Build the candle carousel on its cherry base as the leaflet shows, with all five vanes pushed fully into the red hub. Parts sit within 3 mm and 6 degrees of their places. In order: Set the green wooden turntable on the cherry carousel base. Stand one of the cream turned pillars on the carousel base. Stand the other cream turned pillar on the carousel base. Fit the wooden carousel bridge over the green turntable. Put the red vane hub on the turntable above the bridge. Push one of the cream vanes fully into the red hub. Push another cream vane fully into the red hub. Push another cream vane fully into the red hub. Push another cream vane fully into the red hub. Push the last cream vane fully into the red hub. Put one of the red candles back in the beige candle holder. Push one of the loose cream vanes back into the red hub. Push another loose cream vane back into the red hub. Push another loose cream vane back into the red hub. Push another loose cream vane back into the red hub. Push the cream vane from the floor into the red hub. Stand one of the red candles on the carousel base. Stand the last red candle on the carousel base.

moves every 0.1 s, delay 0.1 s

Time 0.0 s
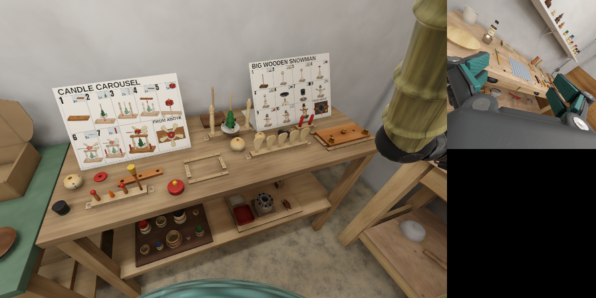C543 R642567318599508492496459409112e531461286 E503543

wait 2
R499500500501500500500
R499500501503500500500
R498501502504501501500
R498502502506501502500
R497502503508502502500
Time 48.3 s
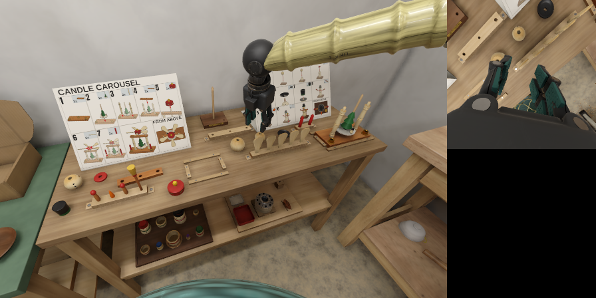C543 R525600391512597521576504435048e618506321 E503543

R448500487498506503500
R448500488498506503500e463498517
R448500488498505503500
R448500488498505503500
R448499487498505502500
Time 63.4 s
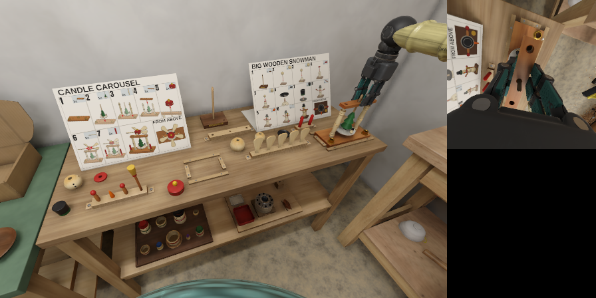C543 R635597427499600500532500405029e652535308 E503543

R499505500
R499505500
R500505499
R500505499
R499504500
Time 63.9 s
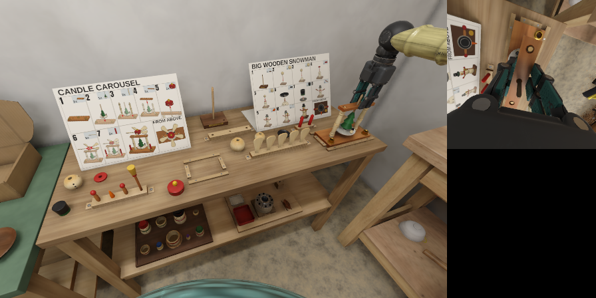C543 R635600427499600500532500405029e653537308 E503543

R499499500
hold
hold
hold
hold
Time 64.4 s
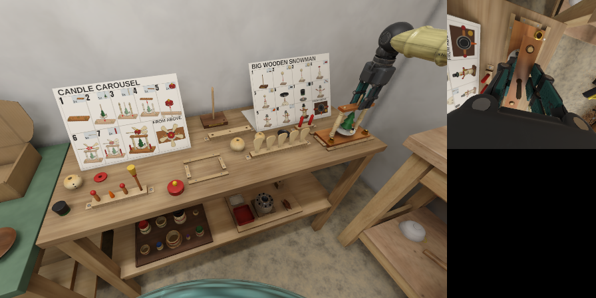C543 R635601428499600500532500405029e653537308 E503543

hold
R499499500500500500521
hold
hold
hold
hold
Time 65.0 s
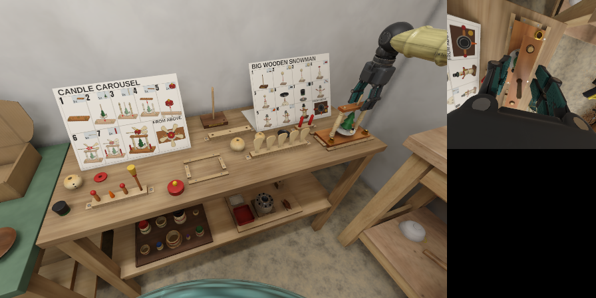C543 R635601428499600500532500405051e653537308 E503543

R499496499
R499490499
R499480500
R499472500
R495471498500499499500
R489474495501498499524
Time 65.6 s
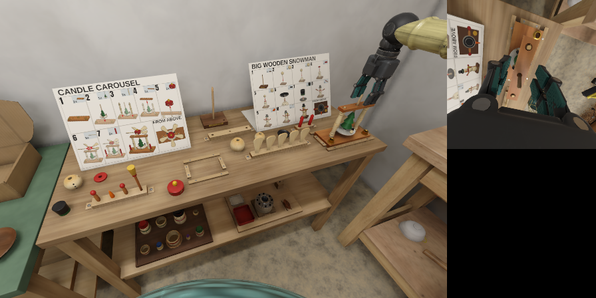C543 R635593427499600500532500405051e652534308 E503543

R478483491501497499500
R468493487501495499500
R460502484502493498500
R455507481503492498500
R452510479502492498500
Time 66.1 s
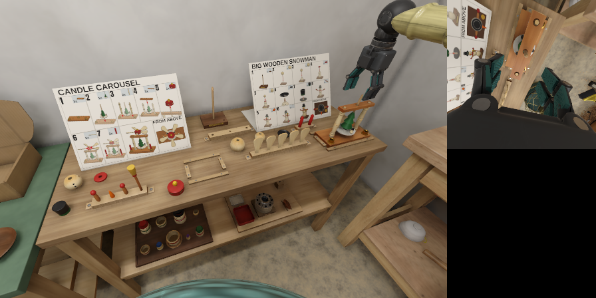C543 R622586422502600502540502408075e652529303 E503543

R451511479502492498500
R451510481502492498500e500498498
R451510480502492499500
R451511480502492499500
R451510480502492498500
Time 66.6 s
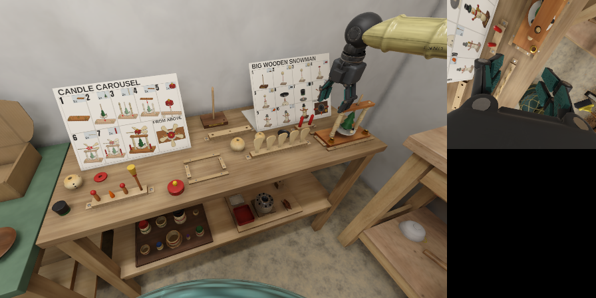C543 R595592410506600508553504416075e653526301 E503543

R451510480502492498500
R451510480502492499500
R452510480503492499500e490495510
R452510480503492498500e488495512
R452510479502492498500
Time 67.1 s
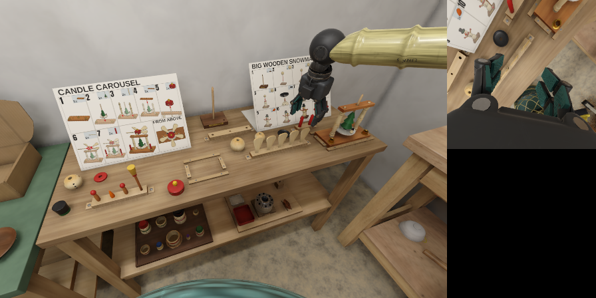C543 R569598399508599514566505425075e648522305 E503543

R451510480502492498500
R451510480502492498500
R452511480502492498500
R452511480502492499500
R452510480502492499500e473493519
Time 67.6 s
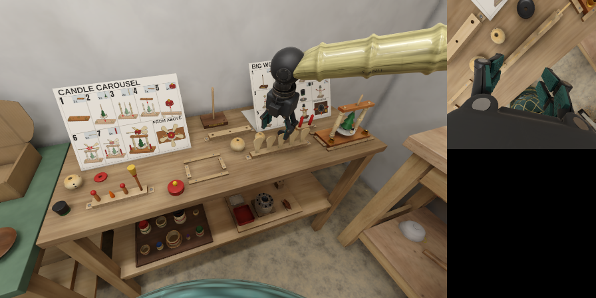C543 R542604387510597520577505436075e636516314 E503543

R452510480502492498500e470494521
R452510480503492498500
R452510480503492498500
R452510479502491498500
R452510479502491499500
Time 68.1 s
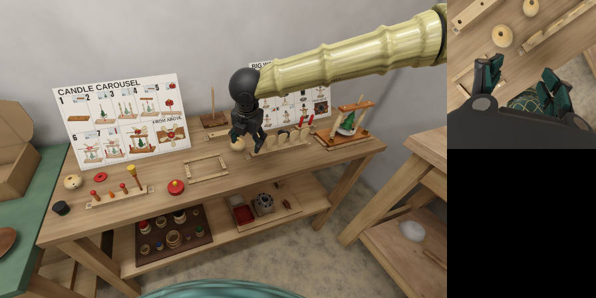C543 R516610376511596527586504449075e617511326 E503543

R452510480502492499500
R452511480502492498500e454497520
R451511480503492498500e453499519
R452511480503492498500
R452510480502492498500
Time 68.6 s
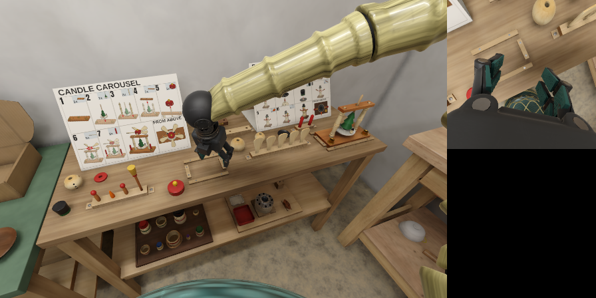C543 R490617365510594533593502463075e592508336 E503543

R453509480502492499500
R455510480502492499500
R461509483502493499500
R468507487502495499500
R478504491501496499500
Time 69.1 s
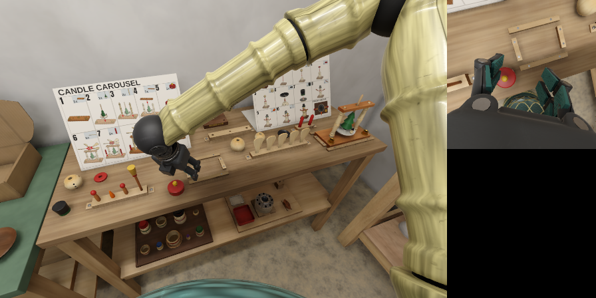C543 R465622354509592538597500477075e564508342 E503543

R487503494
R494501497501499500500
hold
hold
hold
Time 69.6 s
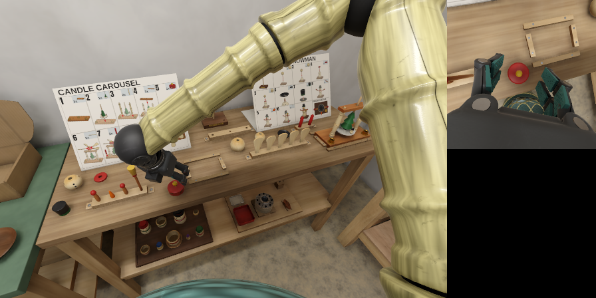C543 R458623351509591540598499481075e555508342 E503543

hold
hold
hold
R501501500
hold
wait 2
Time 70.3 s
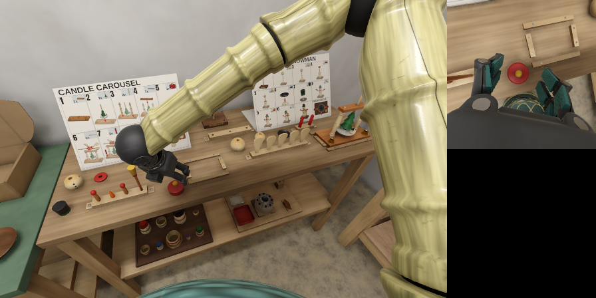C543 R458624351508591540598499481075e556508342 E503543

R500504501
R500510502
R500517503499500501500
R500520504
R501519504
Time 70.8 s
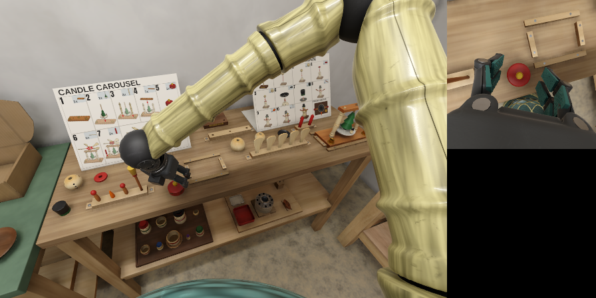C543 R459629352508592539598500481075e555510344 E503543

R501517503
R500512502
R500507501
R500503500
R500501500
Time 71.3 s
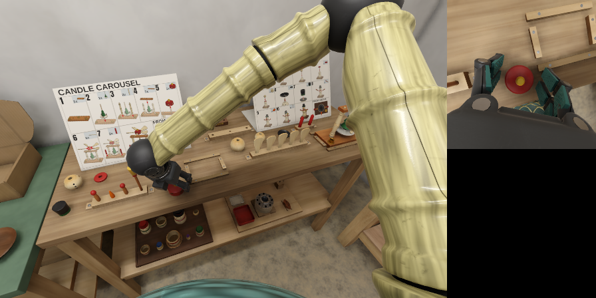C543 R459636353508592539598500481075e553515346 E503543

hold
R500500500500500500460
R500500500500500500460
R500500500500500500460
R500499500500500500460
R500499500500500500490
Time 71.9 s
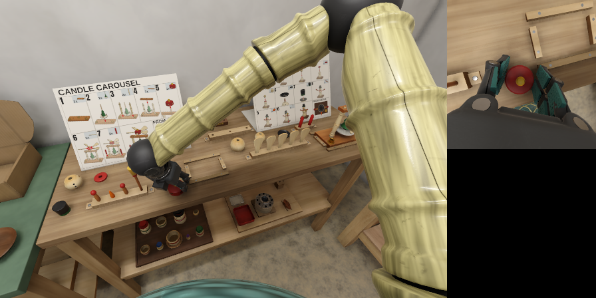C543 R459636353508592539598500481055e553515346 E503543

R500500500500500500490
R500499500500500500490
R500495500
R500490499
R500484499
R501481498e508491495
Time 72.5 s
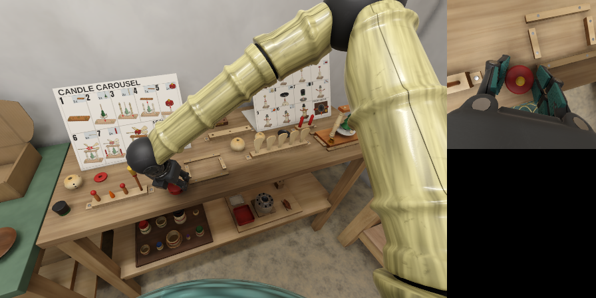C543 R459634353508592539598500481054e554514346 E503543

R505481494e510491494
R508486489e510491494
R511493485
R510499488
R505500494
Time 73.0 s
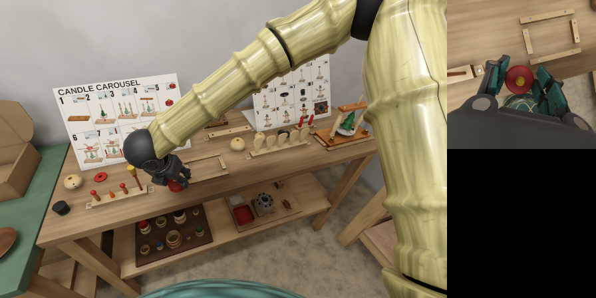C543 R462626349507592539598500481054e559509343 E503543

R501500499
hold
hold
B498500496
B490500483
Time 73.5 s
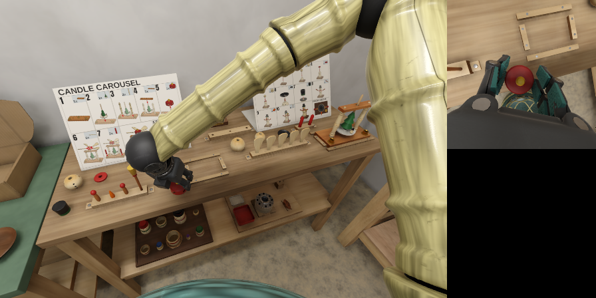C543 R463626347508592539598500481054e560508342 E503543

B480501467
R501498497501500500500 B472501452
R502498499 B466502443
B463502436
B463502436
